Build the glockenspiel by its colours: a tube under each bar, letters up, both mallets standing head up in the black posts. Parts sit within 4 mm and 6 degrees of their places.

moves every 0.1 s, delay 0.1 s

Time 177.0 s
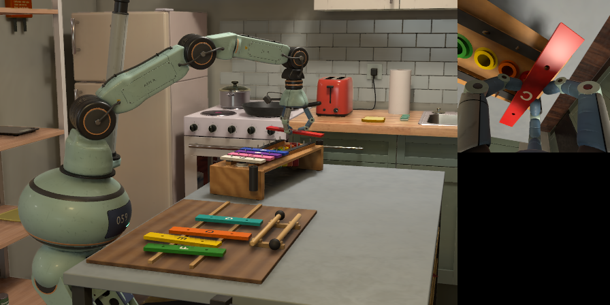C510 R549580808500600500550500587033t500472633i518513631m482513631e471511773

hold
hold
hold
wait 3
R500503500498499498500
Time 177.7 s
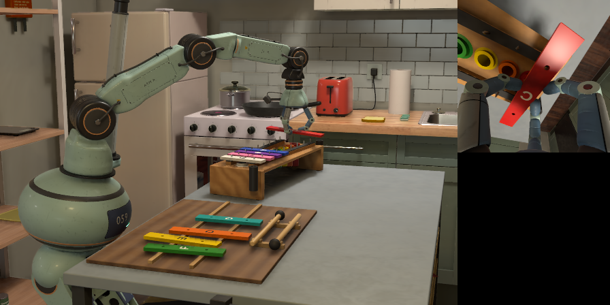C510 R549580809500600500550500587033t500472633i518513631m482513631e471511773

R500507500496498496500
R500508501
R500508500499500498500
R501508499
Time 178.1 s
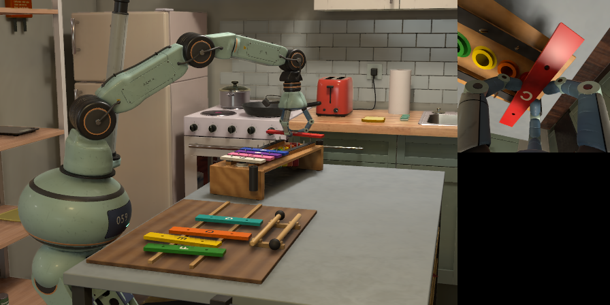C510 R550583809504600496548502587033t500472633i518513631m482513631e470510773

R500508499
R500508500
R500507500
R500504500
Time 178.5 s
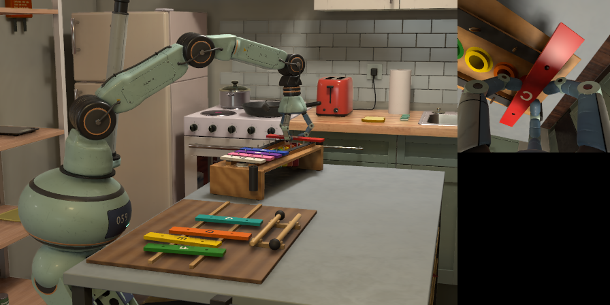C510 R550587809505600496549501587033t500472633i518513631m482513631e470510773

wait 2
R500500500t500505498i498497499m502497499
Rt500502499i499499499m501499499
Rt500499500i501501500m499501500
Rt500497500i503502500m497501500
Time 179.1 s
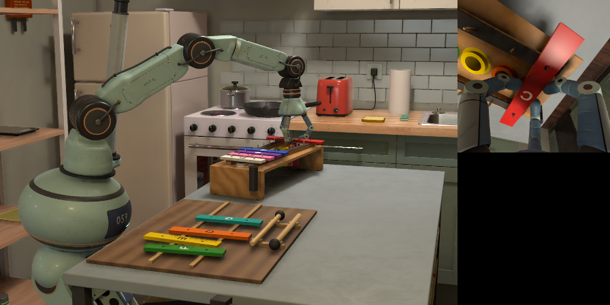C510 R550588809505600496549501587034t500471634i519514631m482514631e470510773

Rt500495500i505502500m495502500
Ri508502501m491503501
Rt500499499i506501501m492502501
Rt500501499m495501501
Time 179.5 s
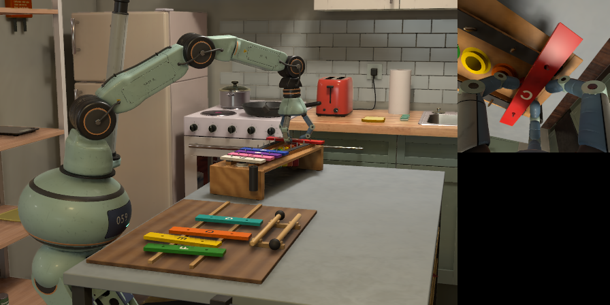C510 R550588809505600496549501587046t500466634i525516631m475516632e470510773

R500499500t500500501i505502504m495501504
R499490499t500499502i504502504
R498481494
R493481478500499500500
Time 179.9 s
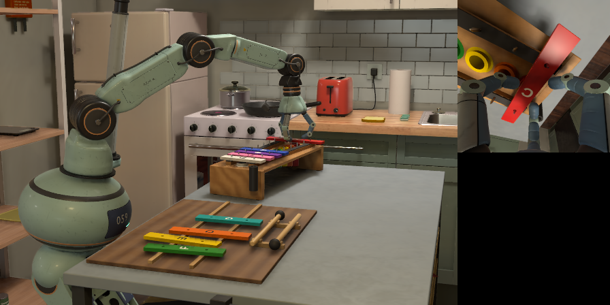C510 R549584808505600496549501587053t500466635i530518635m470517636e469508773

R487487460499498501500i501500501
R484490451
R484493449500499501500
R483495449500498501500t500499501
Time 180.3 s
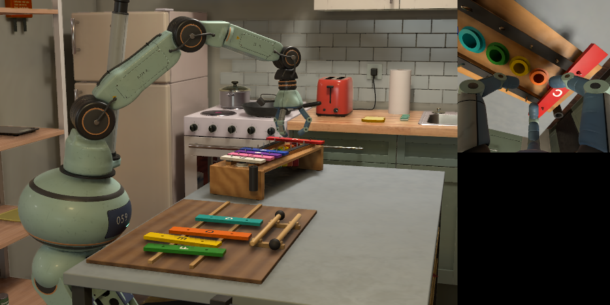C510 R543579789504600496547502588053t500466635i531518636m470517636e462495761

R483496447
R483496448500499501500
R483497448500498501500
R483497447499498501500
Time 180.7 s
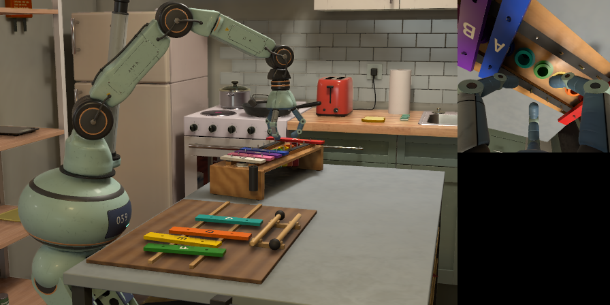C510 R535578766504600497544501590054t500465636i531518636m470517636e454485750

R483498448
R483498448499499501500
R483499448500498501500
R483499448500498501500
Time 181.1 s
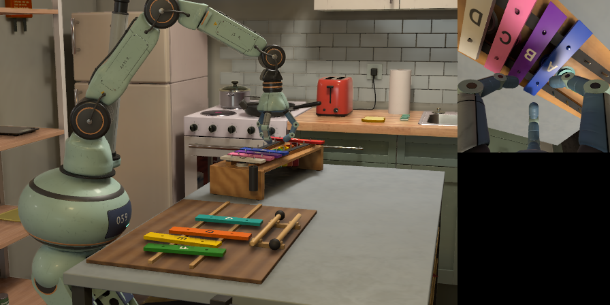C510 R527577743503600496542502591054t500465636i531518636m470517636e447479741

R484500449
R483500447499499501500
R483500448499498501500
R483501449499498501500
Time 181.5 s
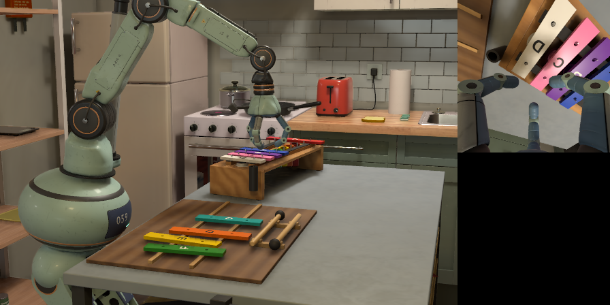C510 R520577721502600497540502592054t500465636i531518636m470517636e442477734

R483501448
R483501448499499501500
R482502447499498501500
R483503448
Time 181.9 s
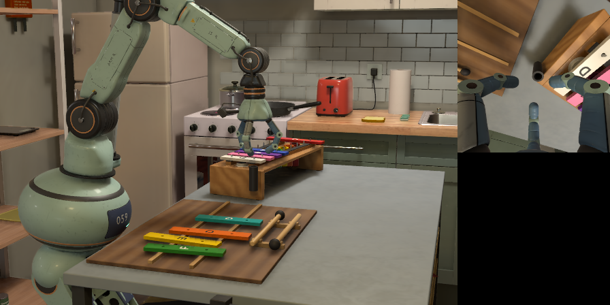C510 R512578698502600496538503593054t500465636i531518636m470517636e439476727

R483504448499499501500
R483504448499498501500
R483504448
R482505448500499500500
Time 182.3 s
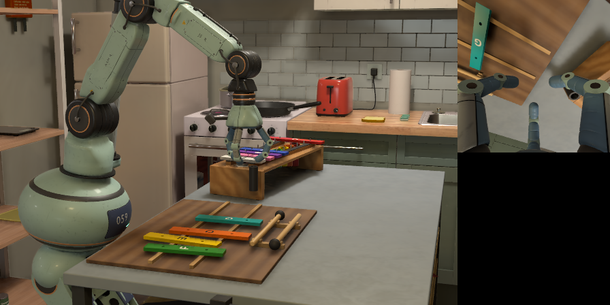C510 R504579676501600496536503593054t500465636i531518636m470517636e439478720

R483506448499498500500
R483507449499498501500
R483508449499498501500
R483509449
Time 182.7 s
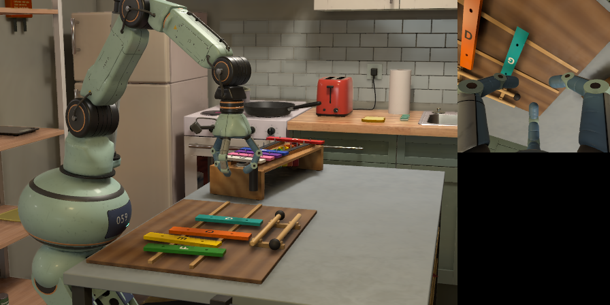C510 R496582653500600496533503594054t500465636i531518636m470517636e440482709

R483510450499499501500
R483513450499498501500
R483517450
R485521453499499500500
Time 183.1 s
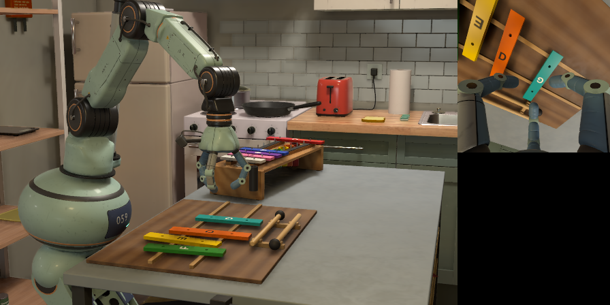C510 R489588632499600496531504595054t500465636i531518636m470517636e441490696

R486525458499499500500
R490526472499499500500
R495523485499499500500
R499513495
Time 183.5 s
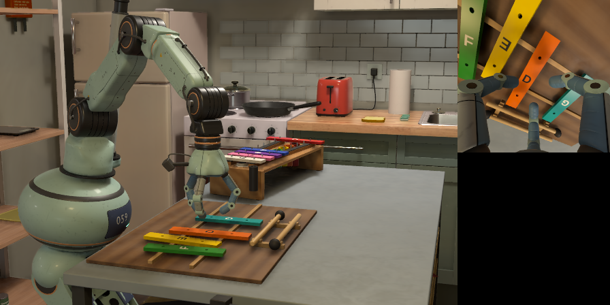C510 R484598619499600496529504596054t500465636i531518636m470517636e442499687

hold
hold
hold
hold
R501508501500500501500
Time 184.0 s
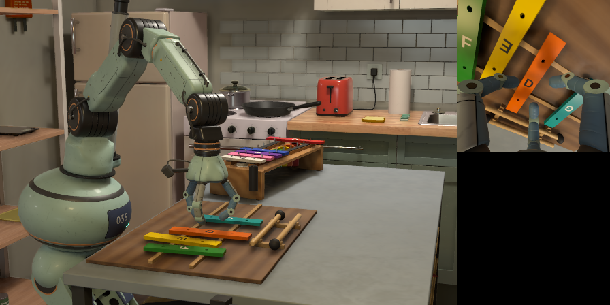C510 R484599618499600495529505596054t500465636i531518636m470517636e442500686

R501515502
R501516501
R500513500
R500512500
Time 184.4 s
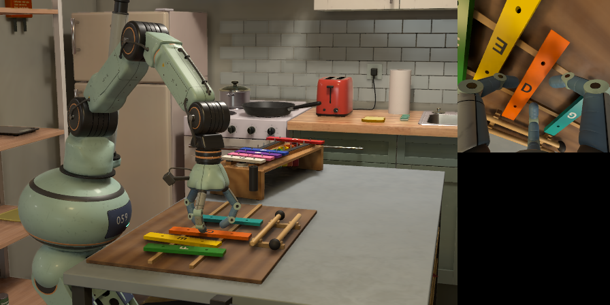C510 R484606619498600495529505596054t500465636i531518636m470517636e443502685

R500510500
R500506499
hold
R500501500
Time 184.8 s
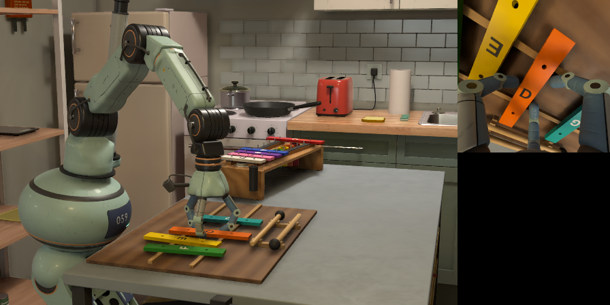C510 R484608619499600495529505596054t500465636i531518636m471517635e444503684

Rt500504497i495497496m504497497
Rt500502499i498499500m501499500
Rt500503499i496498499m504498499
Rt500504498i494497498m506497498
Rt500502498i498499497m502499498
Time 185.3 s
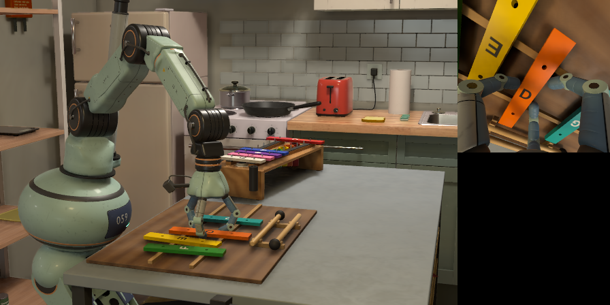C510 R484608619499600495529505596047t500468635i527516635m473516635e444503684

Rt500501500i502501500m497501500
Rt500499501i501500501m499500500
Rt500502500i495497497m505497497
Rt500505497m507496496
